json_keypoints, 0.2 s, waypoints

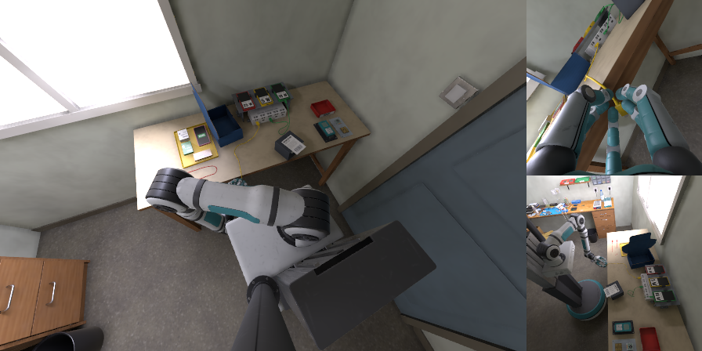R 423 90 825, 75 -65 -16, 2 26 -97, 21, tips 0 -16 147, 17 -5 147, 13 15 147, -13 15 148, -16 -5 147. Base. Camera -1 161 1692, 42 -21 -89, -44 -90 0
{"arm": {"points": [332.9, 167.4, 843.6, 422.1, 84.6, 844.8, 423.1, 95.3, 805.1], "thumb": [0.0, -16.0, 146.7], "index": [16.8, -5.3, 146.6], "middle": [12.9, 15.3, 147.3], "ring": [-13.0, 14.7, 147.6], "little": [-16.0, -5.4, 146.9]}, "base": [0.0, 0.0, 0.000]}

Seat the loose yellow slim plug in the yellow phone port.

{"arm": {"points": [332.9, 167.5, 843.6, 422.0, 85.0, 843.4, 423.0, 95.0, 806.5], "thumb": [0.0, -15.0, 145.7], "index": [14.8, -4.3, 145.6], "middle": [9.9, 13.3, 145.3], "ring": [-9.0, 11.7, 145.6], "little": [-13.0, -4.4, 144.9]}}
